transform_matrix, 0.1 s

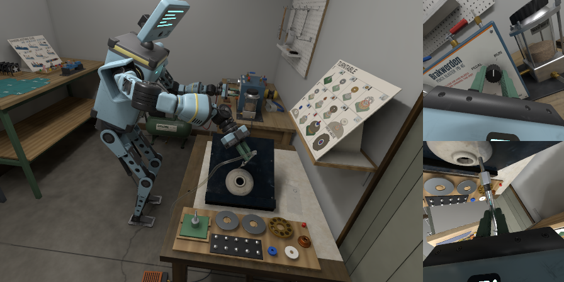R 640 -544 237, 60 -48 -64, 76 60 26, 12. L 663 399 194, 100 -7 1, -4 -72 -69, 32. Base. Camera 471 -1318 756, 1 86 -51, 100 3 8
right matrix: -0.255 0.757 0.601 0.640 0.644 0.597 -0.479 -0.544 -0.722 0.265 -0.639 0.237; gripper: 0.012
left matrix: -0.052 -0.041 0.998 0.663 -0.693 -0.718 -0.066 0.399 0.719 -0.694 0.009 0.194; gripper: 0.032
base: 0.000 0.000 0.000

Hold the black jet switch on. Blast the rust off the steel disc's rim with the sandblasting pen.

right matrix: -0.257 0.756 0.601 0.640 0.642 0.599 -0.479 -0.543 -0.722 0.263 -0.639 0.237; gripper: 0.007
left matrix: -0.059 -0.032 0.998 0.663 -0.857 -0.511 -0.067 0.398 0.512 -0.859 0.003 0.192; gripper: 0.022
